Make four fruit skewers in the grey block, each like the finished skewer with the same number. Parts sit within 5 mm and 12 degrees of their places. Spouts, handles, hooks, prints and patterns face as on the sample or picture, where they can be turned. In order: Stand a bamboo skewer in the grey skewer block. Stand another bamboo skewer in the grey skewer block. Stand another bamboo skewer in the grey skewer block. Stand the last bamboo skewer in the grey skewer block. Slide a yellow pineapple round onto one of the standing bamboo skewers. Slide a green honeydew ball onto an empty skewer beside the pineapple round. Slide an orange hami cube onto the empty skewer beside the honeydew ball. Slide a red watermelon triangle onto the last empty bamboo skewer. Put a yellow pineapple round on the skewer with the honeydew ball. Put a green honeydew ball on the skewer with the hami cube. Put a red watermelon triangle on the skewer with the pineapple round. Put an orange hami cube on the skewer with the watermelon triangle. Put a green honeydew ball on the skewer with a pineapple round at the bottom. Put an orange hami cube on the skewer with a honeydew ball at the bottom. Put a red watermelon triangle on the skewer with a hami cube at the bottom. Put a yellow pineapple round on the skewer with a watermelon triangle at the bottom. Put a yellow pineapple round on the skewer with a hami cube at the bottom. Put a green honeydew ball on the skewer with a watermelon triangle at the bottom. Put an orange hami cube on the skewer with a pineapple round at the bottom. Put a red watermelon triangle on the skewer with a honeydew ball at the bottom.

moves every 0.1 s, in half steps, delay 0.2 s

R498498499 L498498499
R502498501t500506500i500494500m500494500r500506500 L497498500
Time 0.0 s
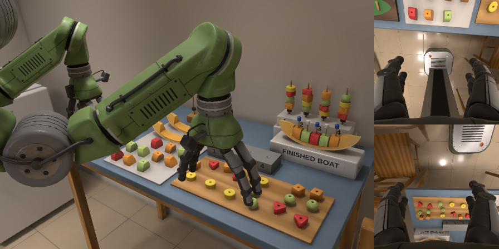C525 R507591374500600500419500559126t518426647i518574647m482574647r482426647e438556355 L424591449500600500581500441126t518574647i518426647m482426647r482574647e360556417

R507498505t500512500i500489500m500489500r500511500 L495500504501498498500
R507498517t500511500i500489500m500489500r500511500 L495500511501496498500
R504498532501498498500t500509499i500490499m500490499r500510499 L494498518501494498500
R494498547501494498500t500506500i500489500m500489500r500511500 L493498524502492497500
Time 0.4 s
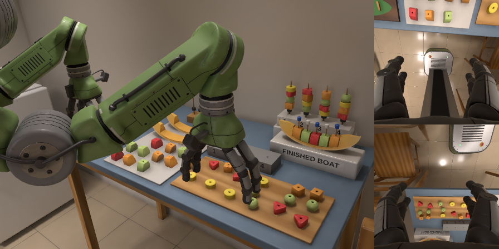C525 R509591375500600500419500559114t518435647i518565647m482565647r482435647e439556355 L424591449500600500582500442126t518574647i518426647m482426647r482574647e360556417

R480496562501490498500t500505500i500489500m500489500r500511500 L488500531502490497500
R467496575501484498500t500506500i500488500m500488500r500512500 L484500540502486497500
R455496584503476500500t500507500i500489500m500489500r500511500 L482498546503484495500
R452496581506470499500t500508500i500489500m500489500r500511500 L476500551505482493500
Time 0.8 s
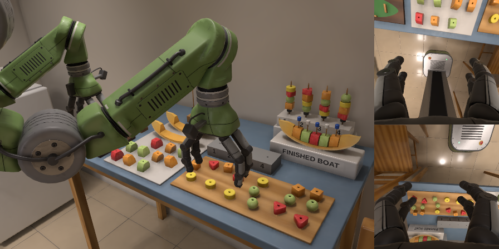C525 R507590387501600500416501554093t518443647i518552647m482552647r482448647e441556358 L423591456502600502585499448126t518574647i518426647m482426647r482574647e360557418

R454496572506466499500t500508500i500488500m500488500r500512500 L470500557505480493500
R457496565506464499500t500508500i500488500m500488500r500512500 L464498561503478495500e495504511
R460496563506464499500t500509500i500488500m500488500r500512500 L460498560505478496500e491498509
R462496561506464499500t500509500i500488500m500488500r500512500 L456498559505478496500
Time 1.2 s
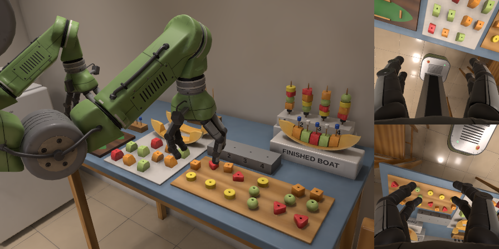C525 R497590404501600503405500532070t518453647i518539647m482539647r482461647e439557360 L418591468506600505592496461126t518574647i518426647m482426647r482574647e359560420

R460496560507464500500t500511500i500490500m500490500r500511500 L454498558505478496500
R458498559507464500500t500512500i500494500m500494500r500506500 L451496559505478496500
R460498557504464501500t500512500i500496500m500496500r500504500 L448496556505476496500
R461496558504464501500t500504499i500493498m500493498r500507498 L445496554507476497500
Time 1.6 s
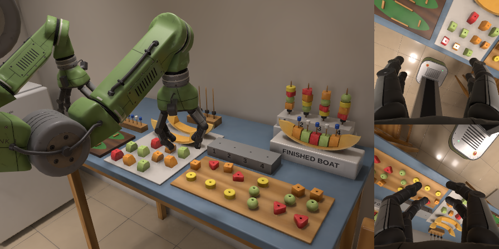C525 R488589418501600507400500505044t518465647i518526647m482526647r482475647e438558363 L408591482508599509597494477126t518574647i518426647m482426647r482574647e358560422

R460496560506464502500t500515495i500475491m500475491r500524491 L443496550507478497500
R458496559506464502500t500504500i500501500m500501500r500499500 L439494548507478497500
R460496557506464502500t500511498i500490497m500490497r500510497e504492525 L436494545506476499500
R461498558506464502500t500496502i500513504m500513504r500487504e505488528 L434496541506476499500
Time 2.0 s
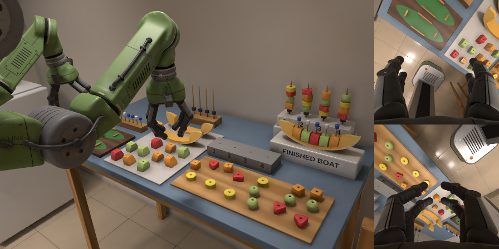C525 R480589432498600510403500477016t518479644i518511643m482511643r482489643e439558368 L396590494509599514599492494126t518574647i518426647m482426647r482574647e356562425

R460496560506464502500e505490531 L432496537506478499500
R461496558506464502500t500495502 L429496531503478500500
R461496558506464502500 L425494526502476501500
R461498558505466503500 L423494522502476501500
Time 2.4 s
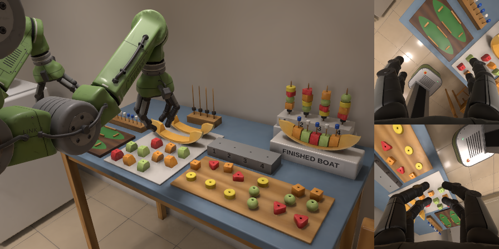C525 R471589446493599512413500451026t518478646i518520646m482520646r482480646e440556375 L381589503508598519599490512126t518574647i518426647m482426647r482574647e353563427

R461496558505466503500 L423496519502478501500
R461496558505464503500 L422496513502478501500
R461496558505464503500 L423494509500476500500
R458496563505466503500 L423494505500476500500
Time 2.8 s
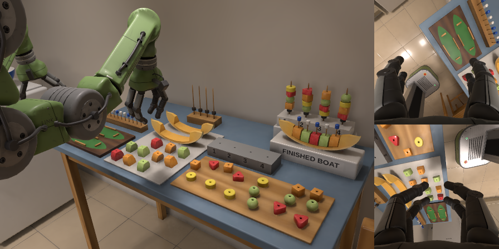C525 R462588459488599512429499430029t518477647i518523646m482523646r482477646e441554384 L364588509504598520595490529126t518574647i518426647m482426647r482574647e350563428

R454496568505466503500 L423494502500478503500
R452496574505468503500 L430496499500480503500
R452496579503474502500 L438496498499482502500
R454496572503482502500 L445494495500484500500
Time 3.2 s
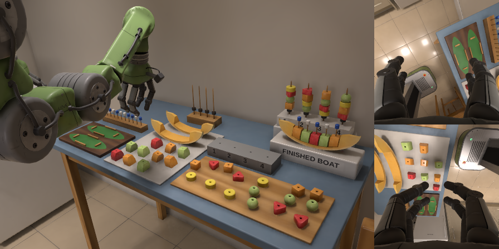C525 R452588474482598510450500413029t518477647i518523646m482523646r482477646e441550396 L347587510501598521589490545126t518574647i518426647m482426647r482574647e347562428

R460496563503488502500 L453494494502486501500
R472498546 L464496492500490503500
R481496531503498500500 L471496492499492502500
R490498515 L479496492500494500500
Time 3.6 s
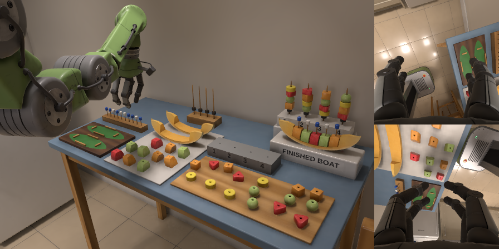C525 R442587490479598507463499407029t518477647i518523646m482523646r482477646e440544410 L335587510498598521583490555126t518574647i518426647m482426647r482574647e345562428

R495498507 L487496494500496500500
hold
L500498497
hold
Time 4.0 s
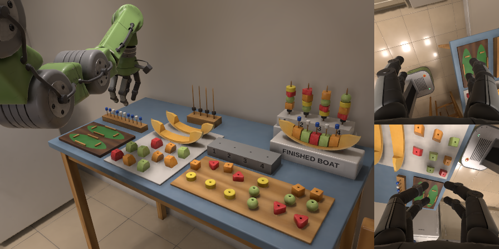C525 R440587494480598508463500407029t518477647i518523646m482523646r482477646e439543414 L331586509497598520581490558126t518574647i518426647m482426647r482574647e344561428

hold
hold
hold
R501498496 L501498496
R502496494 L502496494
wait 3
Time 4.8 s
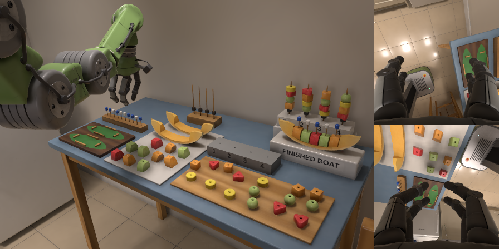C525 R440587494480598508463500407029t518477647i518523646m482523646r482477646e439543414 L331586508497598520581490558126t518574647i518426647m482426647r482574647e344561428

hold
B505503495
B512508488
B521513480
R501504506 B528518472
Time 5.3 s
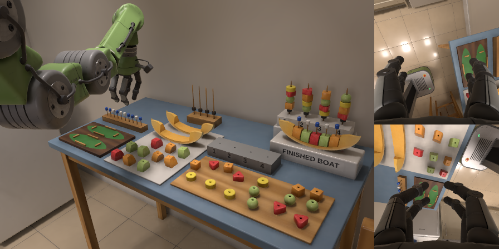C525 R442586494480598509462501408029t518477647i518523646m482523646r482477646e439543415 L333586510497598521581490557126t518574647i518426647m482426647r482574647e344561429

B536522465
B542526460
B547528455
B551530450
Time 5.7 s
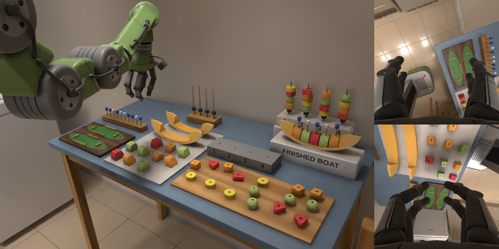C525 R454587503481598511454500411029t518477647i518523646m482523646r482477646e444543423 L347586529499598521586490550126t518574647i518426647m482426647r482574647e351561446

B553531448
B555532447
B555533446
B555533447
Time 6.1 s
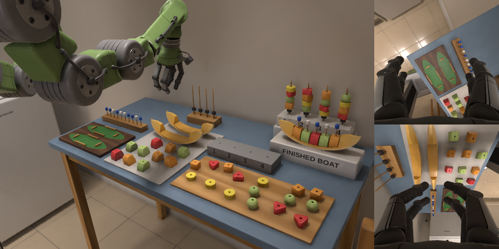C525 R478587516482598513441500420029t518477647i518523646m482523646r482477646e455543438 L376586558502598520593490536126t518574647i518426647m482426647r482574647e366561474

B552531449
B549529453
B544526457
B538523463
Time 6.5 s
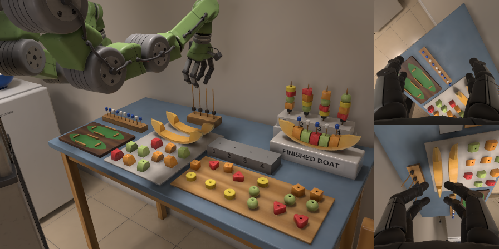C525 R504587526485598516428500430029t518477647i518523646m482523646r482477646e469543451 L411586583506598519597490520126t518574647i518426647m482426647r482574647e387561501

L497496493 B531519469
B524515476
B516510484
B508505492
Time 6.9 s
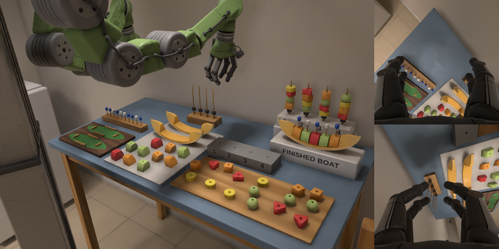C525 R523587529486598517421500438029t518477647i518523646m482523646r482477646e481543460 L436586596507598519599491510126t518574647i518426647m482426647r482574647e405561519

hold
hold
hold
R500500498
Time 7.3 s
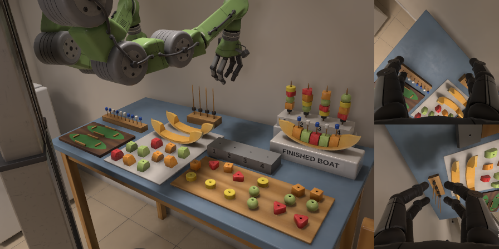C525 R527587529487598518420500440029t518477647i518523646m482523646r482477646e484543461 L441586599508598519599490508126t518574647i518426647m482426647r482574647e410561523

hold
hold
hold
hold
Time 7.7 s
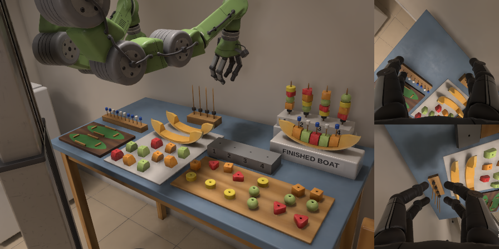C525 R527587529487598518420500440029t518477647i518523646m482523646r482477646e484543462 L441586598508598519599490508126t518574647i518426647m482426647r482574647e410561523

hold
hold
R498504498 L500504498
R500518498e502518502 L500518498e502518502
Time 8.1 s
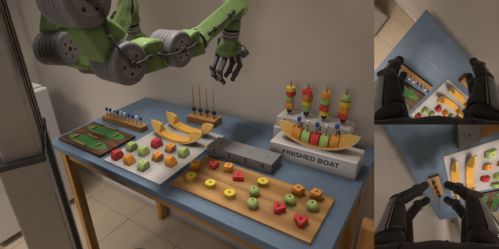C525 R526587529487598518420500440029t518477647i518523646m482523646r482477646e484543462 L441586598508598519599490508126t518574647i518426647m482426647r482574647e410561523

R500534498e502534502 L500534498e500534502
R500546498e502542500 L498546498e500546500
R498548498e500544500 L498548498e500548500
R498544496e500546500 L498544498e500546502
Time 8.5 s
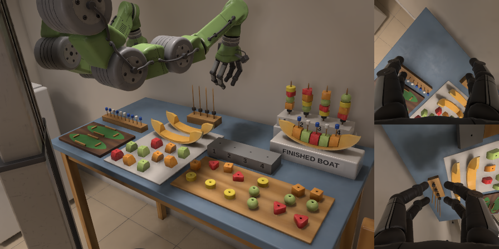C525 R527593529487598518420500440029t518477647i518523646m482523646r482477646e484547462 L441592599508598519599490508126t518574647i518426647m482426647r482574647e410565523

R498532496e502540502 L498532496e502538504
R498516496e502524502 L498516496e502524504
hold
hold
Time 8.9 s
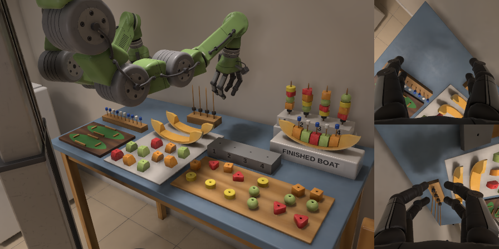C525 R527602529487598518420500440029t518477647i518523646m482523646r482477646e484557462 L441601598508598519599490508126t518574647i518426647m482426647r482574647e410575523

R498500498
hold
hold
R498502498 L500498498
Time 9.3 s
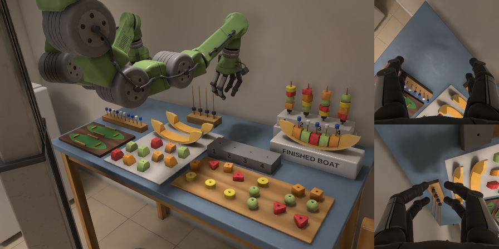C525 R526602529487598518420500440029t518477647i518523646m482523646r482477646e484558462 L441601598508598519599490508126t518574647i518426647m482426647r482574647e410576523

R496506500500502500500
R494516504500506500500
R491528507500512500500
R489542509500516500500
R489552513502522500500
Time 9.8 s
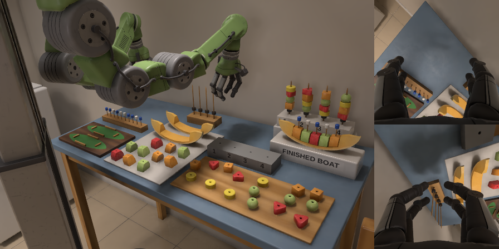C525 R526604530487598518419500442029t518477647i518523646m482523646r482477646e484559462 L441601598508598519599490508126t518574647i518426647m482426647r482574647e410576523

R489556513502524500500
R489552511502522500500
R489542509502516500500
R491530507500510498500
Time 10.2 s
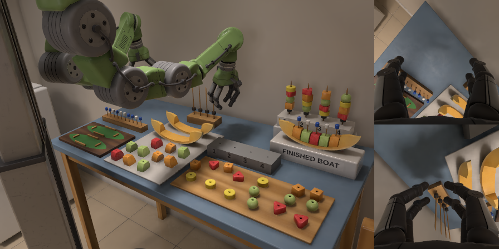C525 R524615533490597520411500455029t518477647i518523646m482523646r482477646e481565462 L441601599508598519599490508126t518574647i518426647m482426647r482574647e410576523

R496516504500506498500
R498506500
R498500498
hold
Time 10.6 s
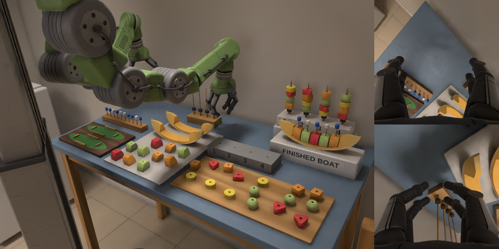C525 R523622535492598521407500463029t518477647i518523646m482523646r482477646e479569462 L441601598508598519599490508126t518574647i518426647m482426647r482574647e410576523

hold
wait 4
R496500502t500503500i500498500m500498500r500503500
R494504506t500502499
R491510511t500502500r500502500
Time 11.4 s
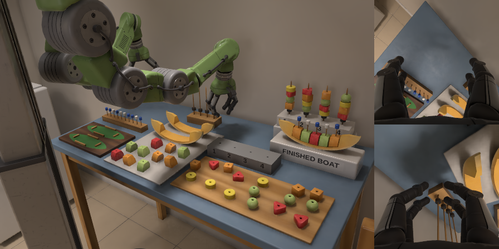C525 R522623535492597521407500463029t518477647i518523646m482523646r482477646e479569462 L441601598508598519599490508126t518574647i518426647m482426647r482574647e410576523

R489514517t500502499i500498499m500498499r500502499
R486518525t500502500
R484522529t500500501i500499500m500499500r500500501
R486520527t500499501i500500501m500500501r500499501
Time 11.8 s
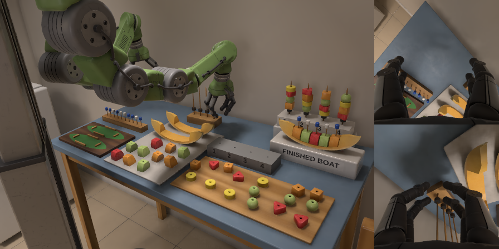C525 R520625539492597521407500463024t518480646i518520646m482520646r482480646e479569464 L441601598508598519599490508126t518574647i518426647m482426647r482574647e410576523

R489518519
R493512514
R496506506
R498500502
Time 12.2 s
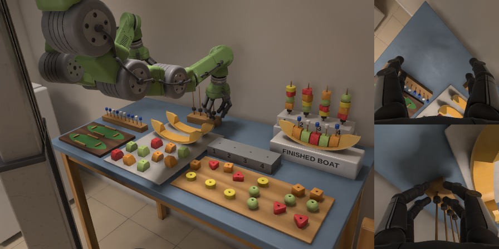C525 R518630545492598521407500463024t518480647i518520647m482520647r482480647e479568468 L441601599508598519599490508126t518574647i518426647m482426647r482574647e410576523

hold
hold
Rt500504500i500497500m500497500r500503500
Rt500506500i500495500m500495500r500505500
Ri500495500m500495500r500505500
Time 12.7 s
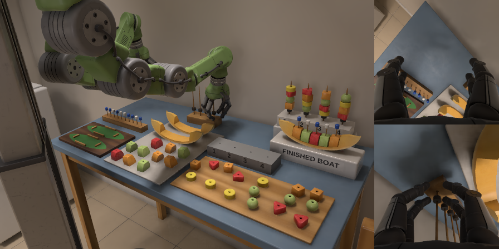C525 R518631546492597521407500463024t518480647i518520647m482520647r482480647e479567469 L441601598508598519599490508126t518574647i518426647m482426647r482574647e410576523

Rt500503499i500497499m500497499r500503499
Rt500502499i500497499m500497499r500503499
Rt500501500i500499500m500498500r500502500
hold
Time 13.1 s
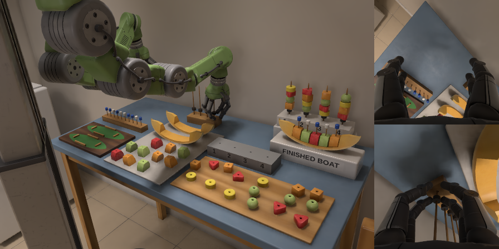C525 R518631546492597521407500463013t518486646i518515646m482516646r482484646e479567469 L441601598508598519599490508126t518574647i518426647m482426647r482574647e410576523

Rr500502500
Rm500498500r500503500
hold
R498492498m500497499
R498482498r500503499
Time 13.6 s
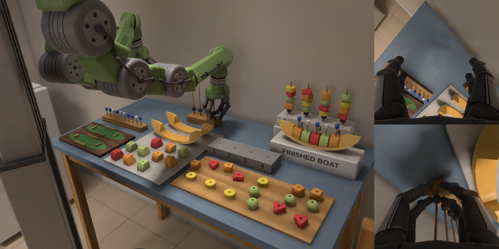C525 R518631546492597521407500463012t518487647i518515647m482515647r482485647e479567469 L441601598508598519599490508126t518574647i518426647m482426647r482574647e410576523

R498466498
R498454496m500497499
R499448488
R500446478m500496499
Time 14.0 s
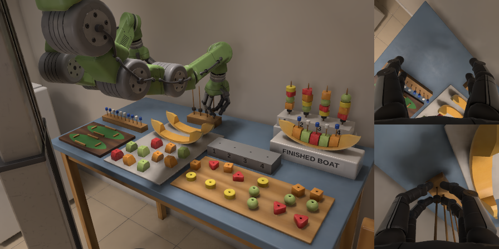C525 R518626546492597521407500463012t518487647i518514647m482515647r482485647e479567469 L441601599508598519599490508126t518574647i518426647m482426647r482574647e410576523

R501444462
R500446442r500503498
R501452422m500496498r500504498
R502458406
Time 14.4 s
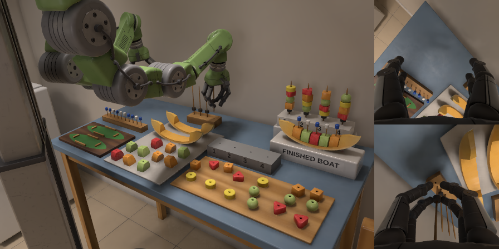C525 R518614540492597521407501463012t518487647i518514647m482515647r482485647e478566466 L441601599508598519599490508126t518574647i518426647m482426647r482574647e410576523

R503472398
R503488396
R503504394m500496499
R503518396
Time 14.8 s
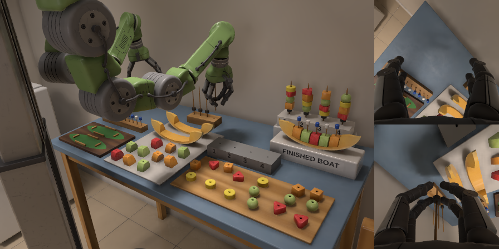C525 R518606520493597522407501463012t518487647i518514647m482515647r482485647e475570453 L441601598508598519599490508126t518574647i518426647m482426647r482574647e410576523

R503532402
R502540410m500495499r500504499
R501542426
R500540444m500495498r500505499
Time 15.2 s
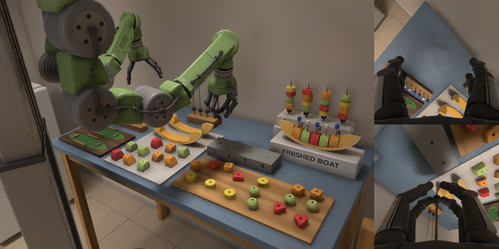C525 R519611498492597522407501463012t518487647i518514647m482515647r482485647e469575439 L441601598508598519599490508126t518574647i518426647m482426647r482574647e410576524

R498534464
R497528480
R497516492
hold
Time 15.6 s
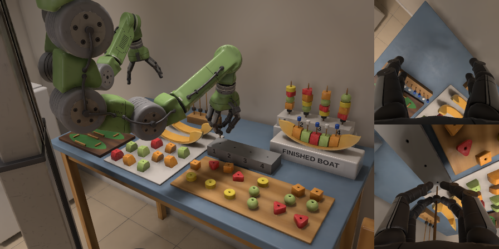C525 R519619488492597521407501463012t518487647i518514647m482514647r482485647e464580432 L441601598508598519599490508126t518574647i518426647m482426647r482574647e410576524

R498500500
Rr500506498
hold
hold
hold
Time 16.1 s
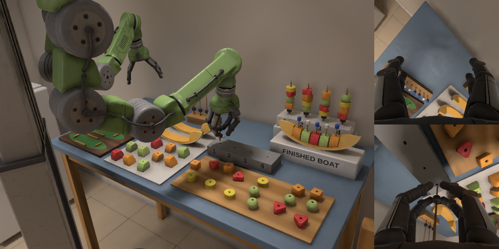C525 R519620488492597521407500463012t518487647i518514647m482514647r482485647e464581431 L441601598508598519599490508126t518574647i518426647m482426647r482574647e410576524

hold
Rm500494499
Rr500506497
Rm500494498
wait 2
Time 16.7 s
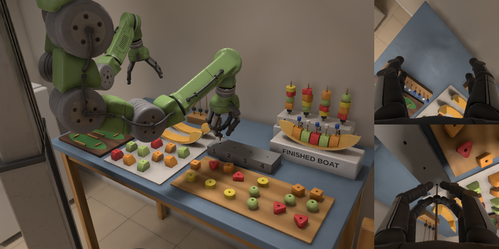C525 R519620488492597521407500463012t518487647i518514647m482515647r482486647e464581431 L441601598508598519599490508126t518574647i518426647m482426647r482574647e410576524

hold
Rr500506498
hold
Rr500506499
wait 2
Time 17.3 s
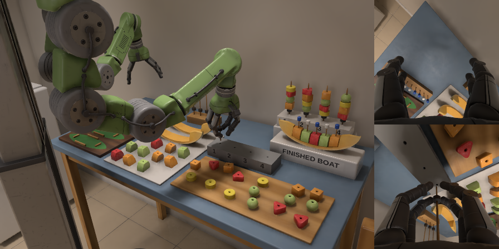C525 R519620488492597521407500463012t518487647i518514647m482514647r482486646e464581431 L441601598508598519599490508126t518574647i518426647m482426647r482574647e410576524

hold
R498504500500500504500m500493497
R498508500
R500508500502500502500
